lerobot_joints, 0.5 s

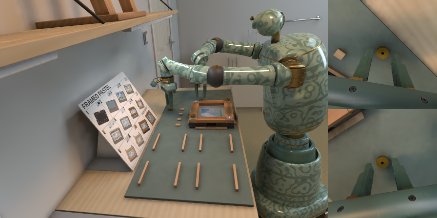R joints 118 9 -98 89 -109 100 -28, 512 17 50, 1 2 -100, 97 -25 0, 34. L joints 109 13 -88 50 129 -116 -74, 673 137 50, 0 0 -100, 50 -86 -1, 34. Torso joints 191. Base. Camera 433 1290 531, 21 -89 -40, -98 -19 -10
{"right_j1.pos": 117.6, "right_j2.pos": 9.0, "right_j3.pos": -97.7, "right_j4.pos": 88.6, "right_j5.pos": -109.3, "right_j6.pos": 100.5, "right_j7.pos": -28.2, "right_grip.pos": 31, "left_j1.pos": 108.7, "left_j2.pos": 13.1, "left_j3.pos": -87.5, "left_j4.pos": 49.7, "left_j5.pos": 129.2, "left_j6.pos": -116.4, "left_j7.pos": -74.2, "left_grip.pos": 31, "t1.pos": 191.2, "forward.pos": 0.0, "left.pos": 0.0, "turn_left.pos": 0.0}

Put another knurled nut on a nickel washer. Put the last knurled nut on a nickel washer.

{"right_j1.pos": 114.8, "right_j2.pos": 9.1, "right_j3.pos": -99.0, "right_j4.pos": 89.3, "right_j5.pos": -111.0, "right_j6.pos": 97.9, "right_j7.pos": -26.2, "right_grip.pos": 31, "left_j1.pos": 105.9, "left_j2.pos": 13.8, "left_j3.pos": -87.4, "left_j4.pos": 51.3, "left_j5.pos": 125.9, "left_j6.pos": -113.3, "left_j7.pos": -74.8, "left_grip.pos": 31, "t1.pos": 191.3, "forward.pos": 0.0, "left.pos": 0.1, "turn_left.pos": 0.0}
